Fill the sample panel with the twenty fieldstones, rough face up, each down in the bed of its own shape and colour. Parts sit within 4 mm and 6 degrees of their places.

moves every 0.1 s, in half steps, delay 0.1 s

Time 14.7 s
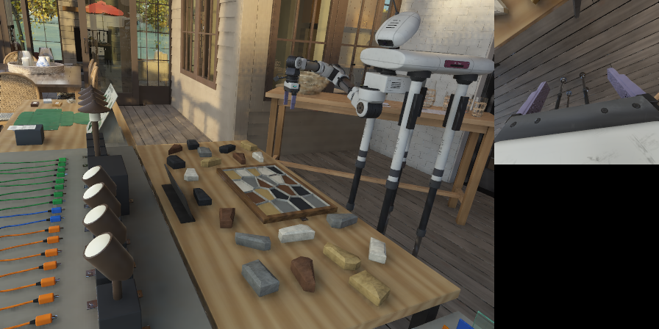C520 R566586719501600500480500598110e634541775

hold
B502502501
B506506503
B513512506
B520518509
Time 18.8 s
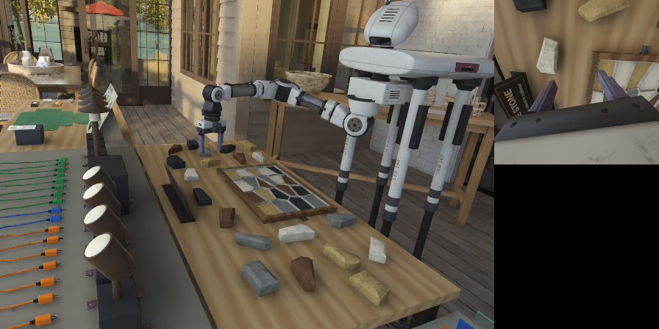C520 R467618585501600500584499554078e541557636

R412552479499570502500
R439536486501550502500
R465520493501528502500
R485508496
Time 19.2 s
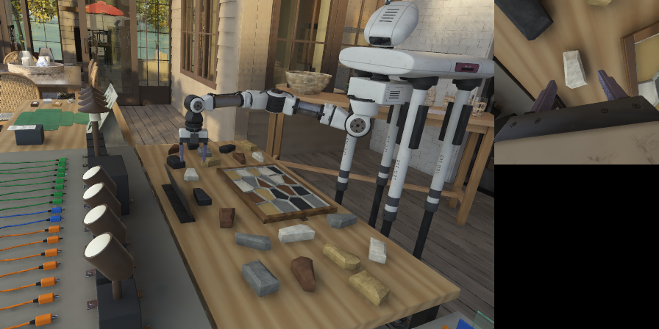C520 R455626582501600500598499521078e536563623

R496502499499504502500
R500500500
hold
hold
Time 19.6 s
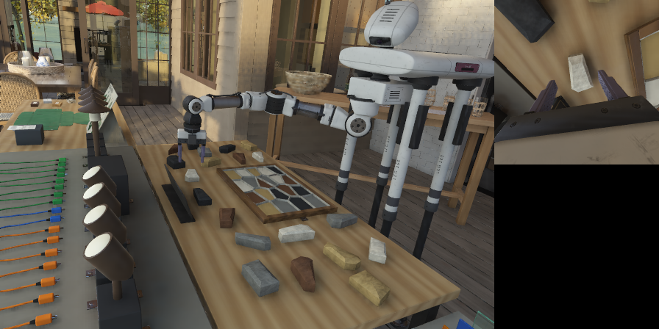C520 R453626582500600500598500518078e535564621

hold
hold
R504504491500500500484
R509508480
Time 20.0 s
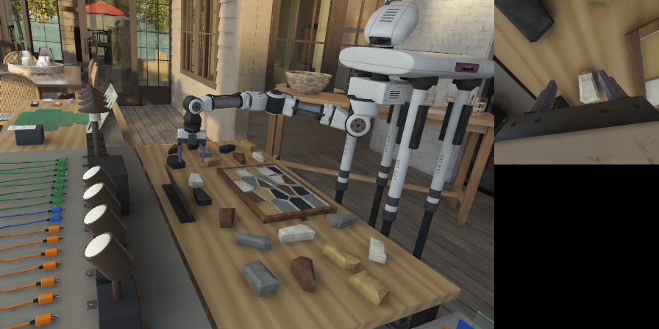C520 R454626582500600500598500518078e535564621

R517512467
R521514458500498500500e499496496
R525526453
R522538456
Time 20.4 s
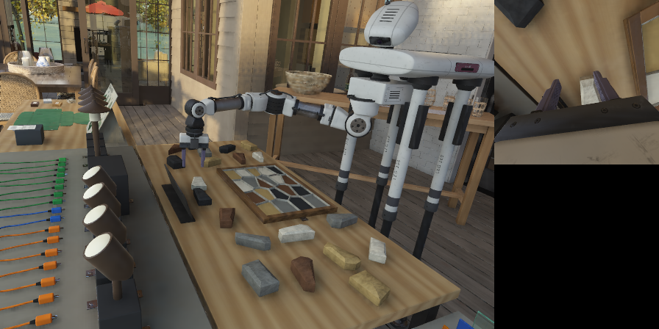C520 R458630573500600500598500519062e535564620

R514546471
R507544487
R503534497
R500522500
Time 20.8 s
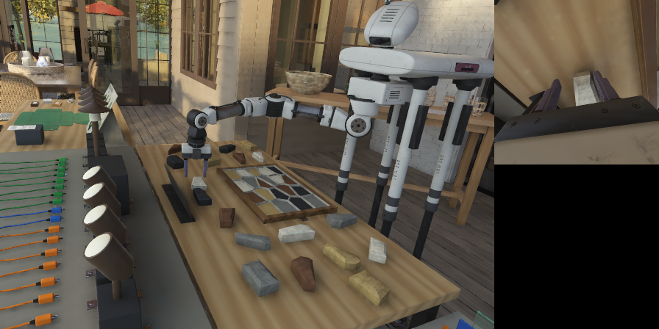C520 R460638570500600500598500518062e534569620

R500510500
hold
hold
R500500500500500500474
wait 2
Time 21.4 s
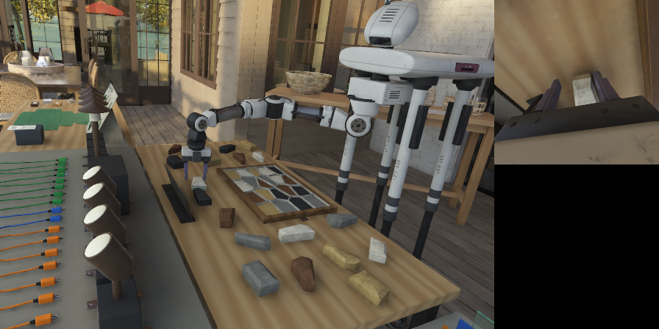C520 R460640569500600500598500518062e534569620

hold
hold
hold
hold
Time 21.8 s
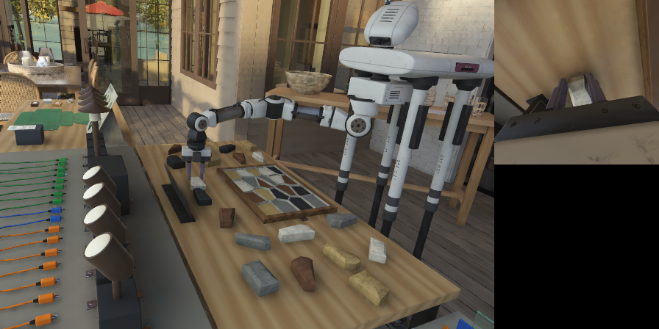C520 R460640570500600500598500519037e534569620

hold
R498488499
R499472498500500500540
R501448498500500500540e502470499
R503434495500498500540e504464499
R504440486500494500535e504466493
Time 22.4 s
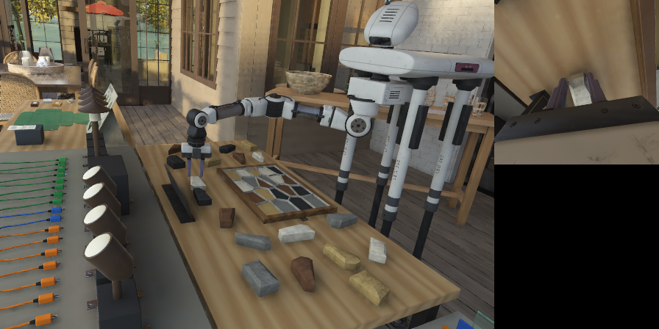C520 R460635569500600500598500519043e534567620

R507462473500490500500
R511484459500486500500
R512498455500482500500
R507504465500486500500
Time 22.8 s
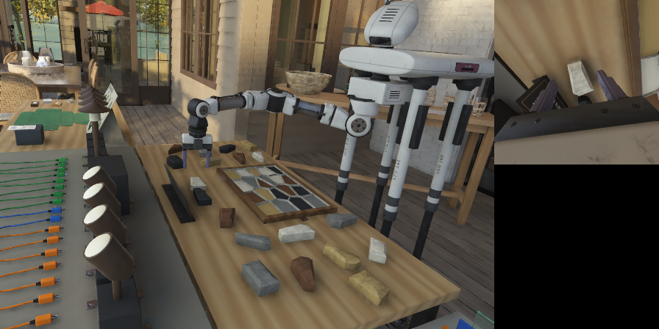C520 R461626564500600500597500525078e534562617

R504504478500492500500
hold
R501502498
hold
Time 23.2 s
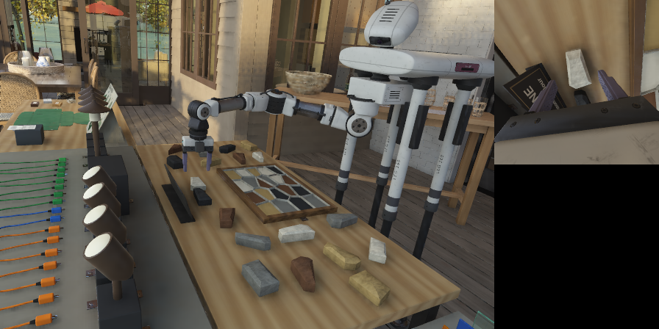C520 R462626559500600500595500532078e534563614

hold
R499524502500500500484
R501546504
R501558504500502500500
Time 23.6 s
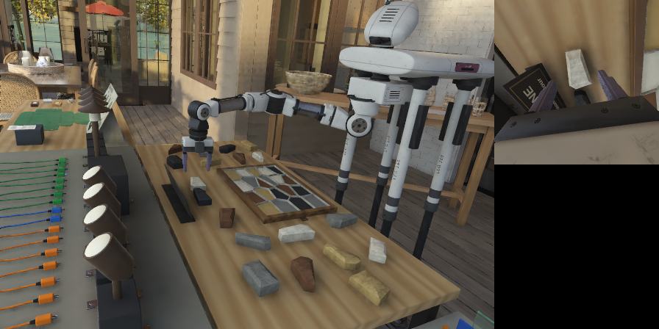C520 R462629559500600500595500532078e534565615

R499550502e498520501
R500538500e497516497
R498524499e501506498
R500512500e501506502
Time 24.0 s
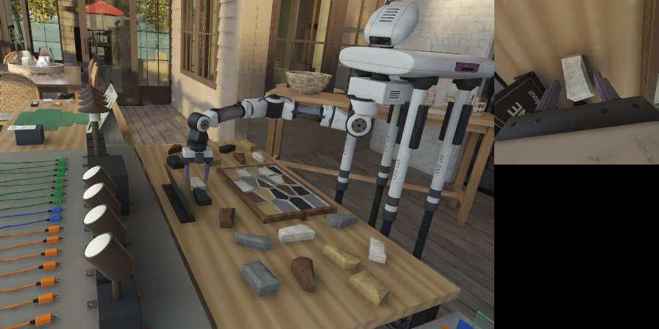C520 R462638560500600500595500531062e533568615

Re498504499
R500500500
R500500500500500500474
hold
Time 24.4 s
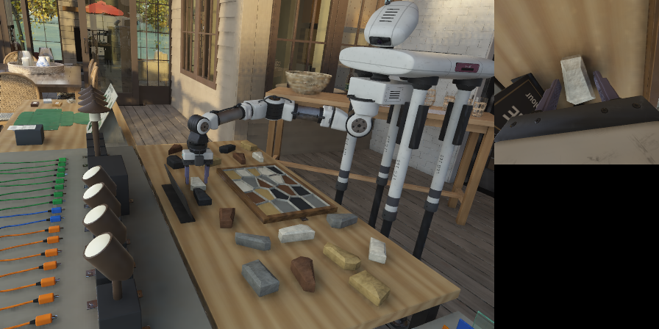C520 R462640560500600500595500531062e533569615

hold
hold
hold
hold
hold
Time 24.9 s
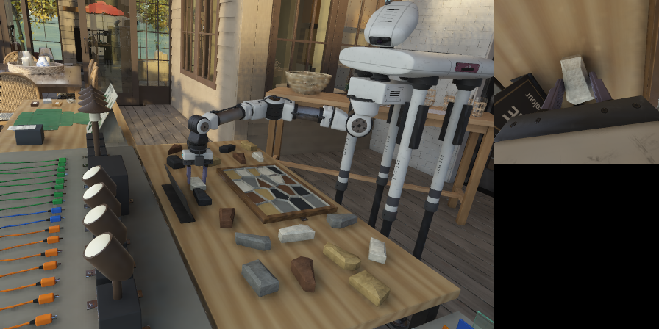C520 R462640560500600500595500531048e533569615

hold
R500486500
R500466500
R500436500
R507416504e506454508
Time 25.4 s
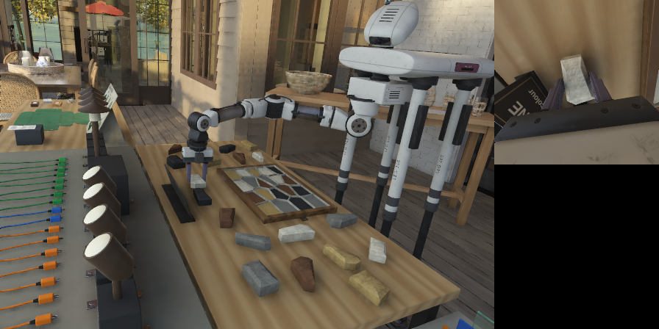C520 R462633560500600500595500531048e534567615

R527424517500498500500e515448537
R551450534500496500500e522456568
R581478554500496500500e535466604
R604492570501494498500e549470622
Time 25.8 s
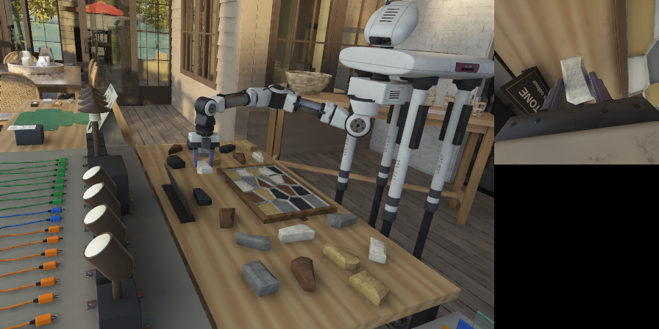C520 R472622566499600500594501533048e538557628

R618498578499494498500e562474628
R622502581499494498500e571472618
R622502581501494498500e581474612
R623502582501492498500e587476603
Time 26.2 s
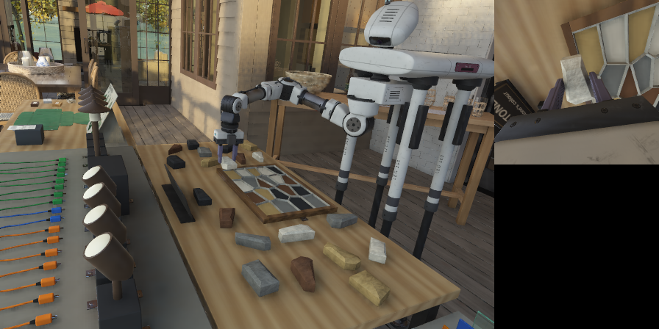C520 R496622582499600500593501537048e552551653

R623504582501492498500e593484596
R622510581501494498500e599490590
R613512575501494498500e598494577
R599514565501494498500e591496563
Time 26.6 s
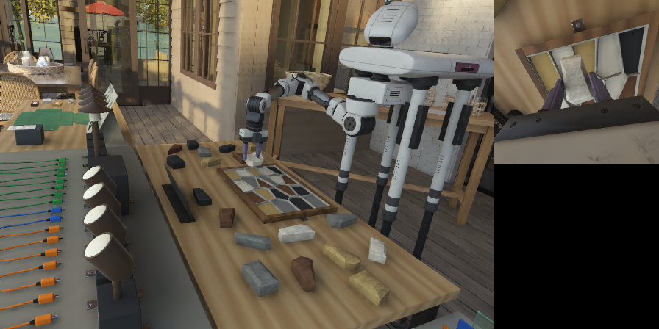C520 R521624598499600500591501542048e572549671

R571510545e568498542
R541506525e541500525
R516502510e516502510
Re505502503
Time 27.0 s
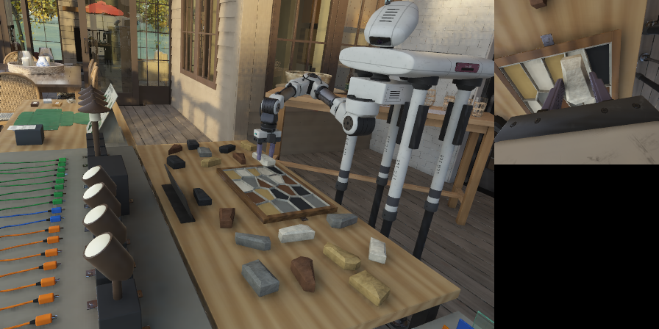C520 R531625605500600500590500543048e582549677

hold
hold
R501516498
R503532497498498499500
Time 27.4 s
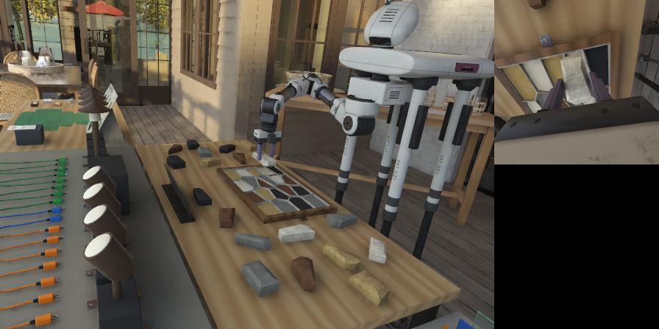C520 R531625605500600500590500543048e582549677

R503540497
R502536499
R502530499e492508498
R500522500
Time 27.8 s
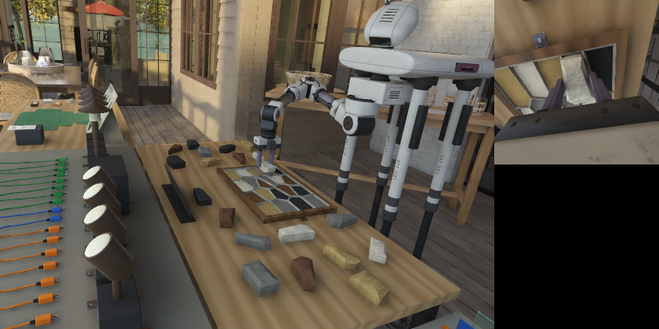C520 R531634604500600499590500544048e580553678

R500512500
R500510500500500500510
R500504500500500500506
hold
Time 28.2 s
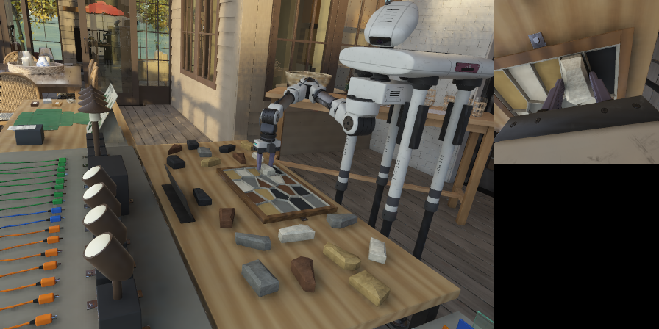C520 R531636604500600499590501544048e580554677

hold
R500500500
R500486500500500500504
R500476500
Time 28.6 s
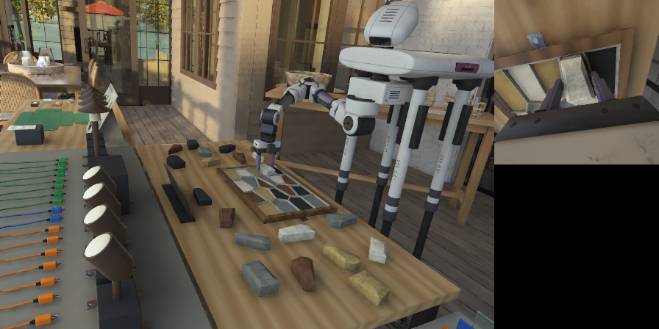C520 R531635604500600499590500544054e580554677

R500480500
R502492501
hold
hold
hold
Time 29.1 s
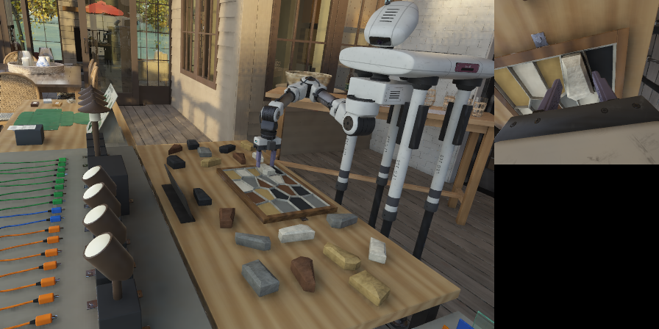C520 R531633604500600499590500544058e581553678

hold
R498490499
R494480500500502500512
R476462506500512500500
R451452512500526500500
R416456522500546500500e476478479
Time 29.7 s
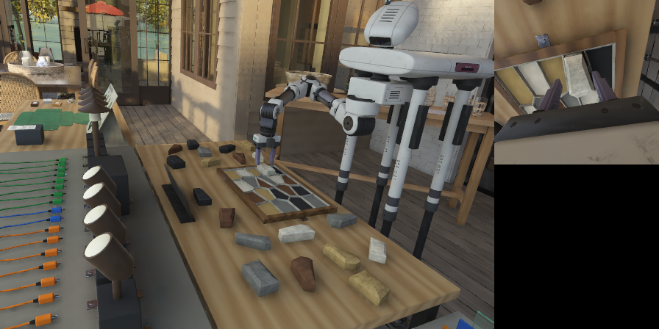C520 R528627605500600499592500539058e580550676

R387470529500560500500e460486471
R370486532500568500500e446498463
R365496533500570500500e438508459
R365504533499572502500e433516454
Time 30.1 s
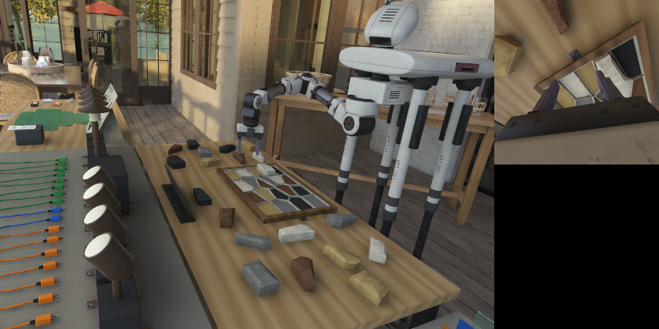C520 R508622610501600500600500503070e573548672

R367510534499570502500e433522449
R374516531499566502500e434526446
R389518529501558502500
R423514519501540502500
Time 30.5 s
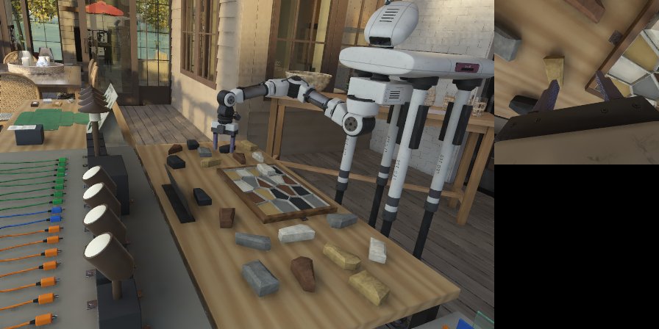C520 R481624617501600499589499455070e559553661

R458510512502522501500
R483504504502510501500
hold
R500500500499500502500
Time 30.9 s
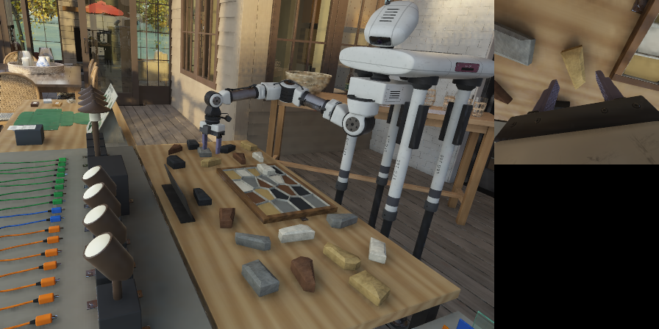C520 R470626620501600500578499438070e552556655

hold
hold
R498522499500500500484
R500542500
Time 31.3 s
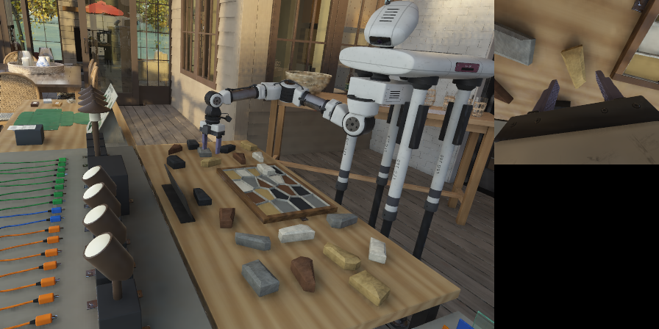C520 R470626620500600500578500438070e553557655

R500550500
R500544500501498498500e495516497
R501534498
R501522498500500500500
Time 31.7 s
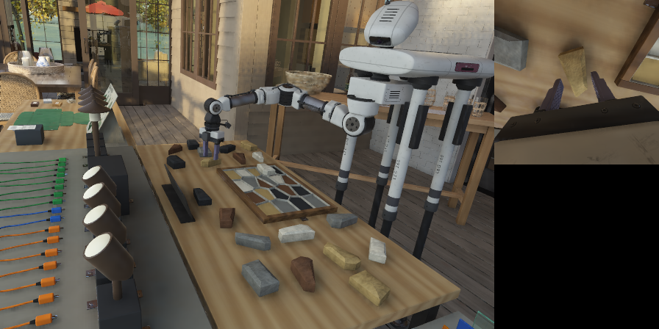C520 R470636620501600500579499438054e551561655

R500512500
hold
R500500500
R500498500500500500474
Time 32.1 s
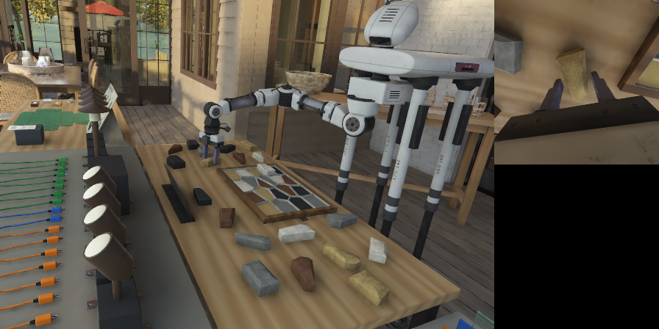C520 R470638619501600500579499438054e551562655

hold
R500500500
hold
hold
hold
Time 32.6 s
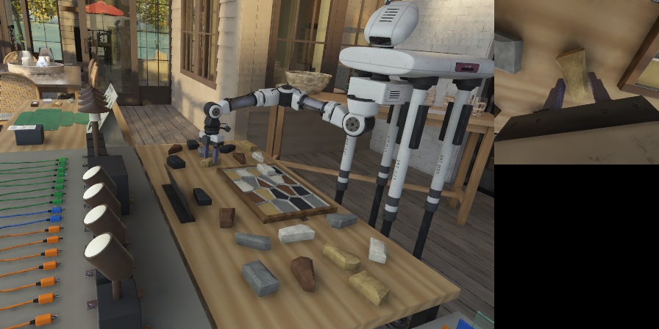C520 R470638619501600500579499438039e551562655

hold
hold
R500484500
R500466500
R501434498
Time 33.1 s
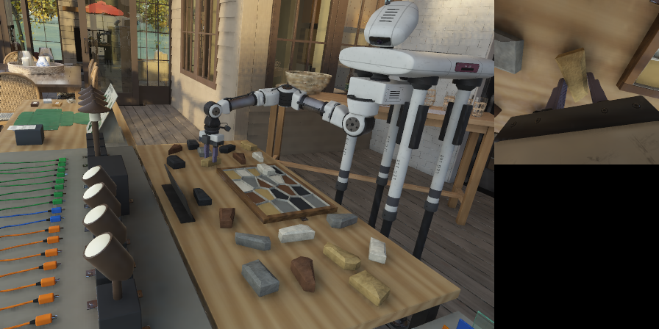C520 R470636619501600500579499438039e552561655

R507414496500496500500
R528422487501482498500e519452507
R558448476501464496500
R594476458502444494500
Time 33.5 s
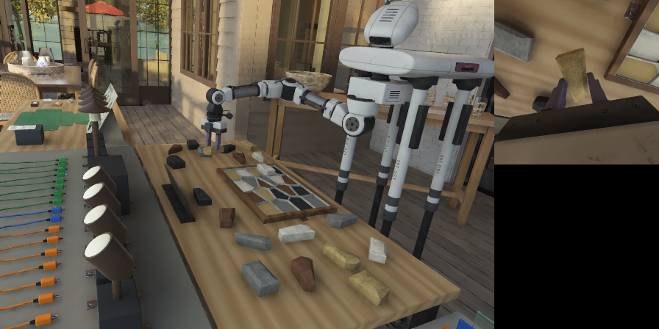C520 R474621618501600500584499445039e554554656

R619492446502430492500e544478538
R633504440501420490500e541482533
R634508438501418490500e534488527
R627512442499424489500e525498523
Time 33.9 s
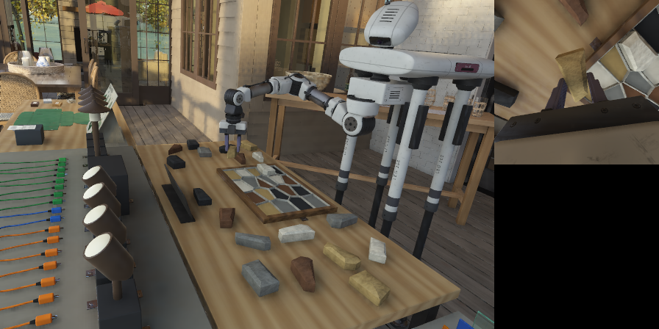C520 R502620605506600503600494500039e564548664

R613514449499432489500e516502517
R579512465498452491500e510504511
R544506481499472496500
R517502492
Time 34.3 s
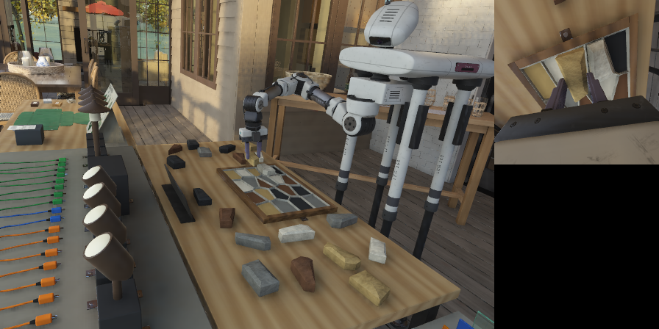C520 R519622598509599505593490535039e567548666

R505500497
hold
hold
R502516501501500498500
R502534501501498498500
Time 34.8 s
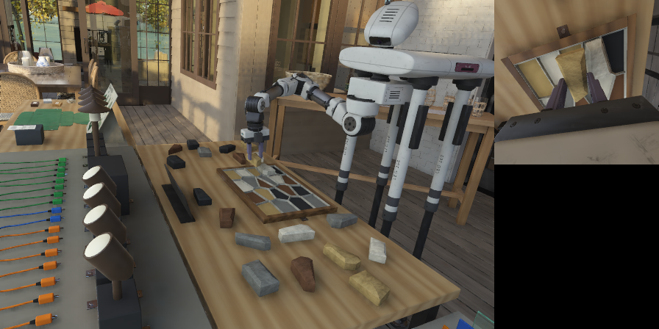C520 R519623597509599505593490536039e566549667

R502542501501498498500
R502536501
R502530501
R500522500
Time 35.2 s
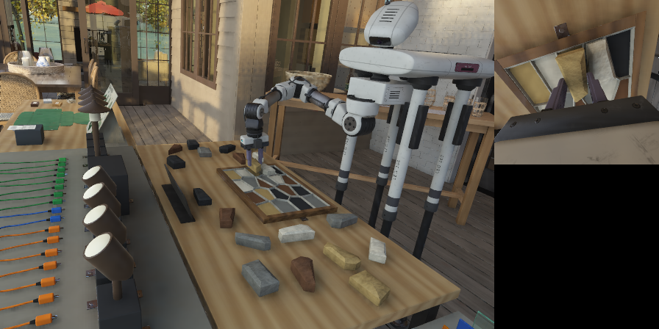C520 R520631597511599505592488537039e565554667

R500516500
R500510500501500498510
R500504500500500500504
R500502500500500500508
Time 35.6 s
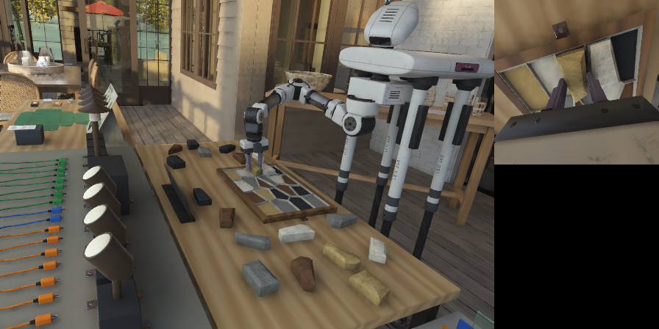C520 R520634597511599505592488537039e564555667

R500490500e502488499
R500478500e504484499
R500478500e504486499
hold
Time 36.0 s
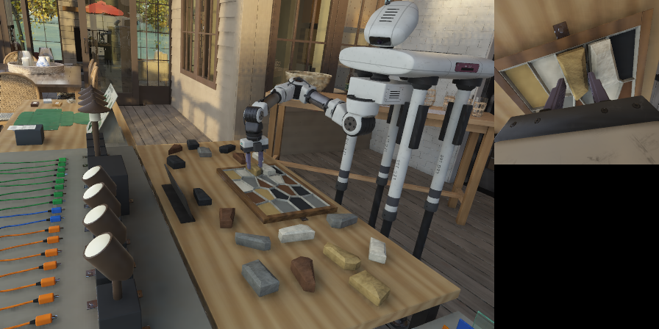C520 R520631597511599505592488537047e565553666

hold
hold
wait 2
R499494502
R498484506500502500529
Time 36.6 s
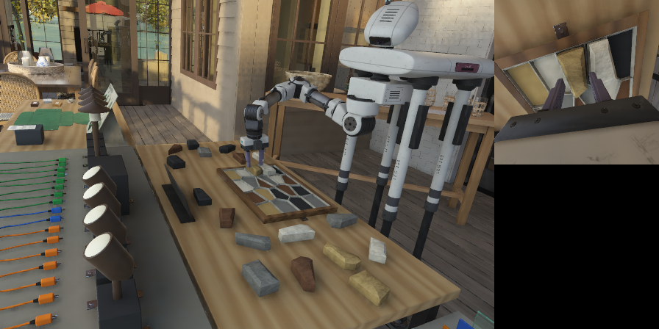C520 R520631597511599505592488537047e565553666

R490470522499508502500
R481462543501516502500
R468466574501528504500e541480525
R459476601501536504500e548486531
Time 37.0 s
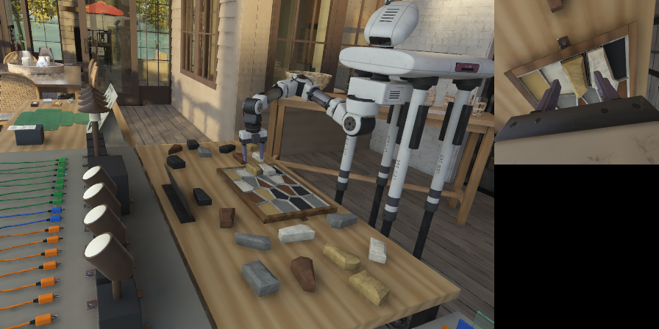C520 R516624606510599505596489526076e570549670

R453488618500542506500e548494531
R452496620502544507500e541502527
R452500620502544507500e533506523
R450500619500544506500e525506517
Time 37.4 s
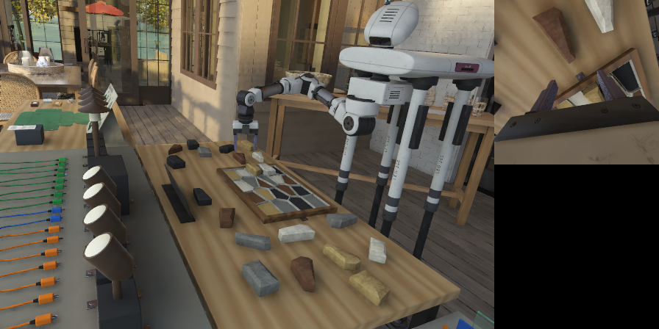C520 R506622630507600503600493496076e579549675

R450500619500546506500
R450500619500546506500
R452504620500544506500e502518507
R453510618500544506500e493520502
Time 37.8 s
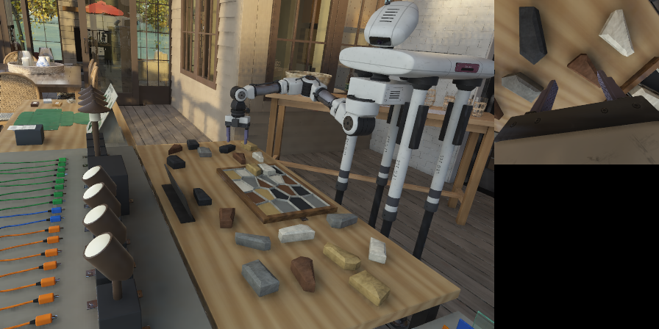C520 R496623655504600501593497464076e581552678

R455514610500540506500e486520498
R458516597498536506500
R470514567499524504500
R485510535501514502500
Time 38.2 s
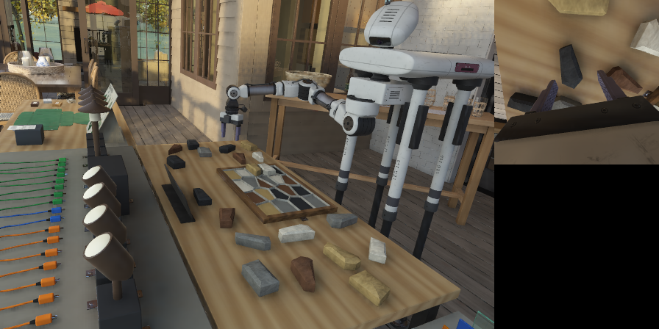C520 R489625674501600499582499443076e579556677

R493504513
R497500503
R498500499500500500500
hold
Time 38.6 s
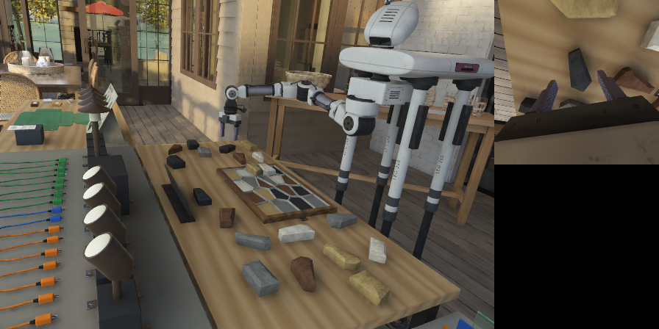C520 R487626677500600500580500440076e577558677

hold
R501524496500500500484
R503546497
R503556497499500498500e493526502
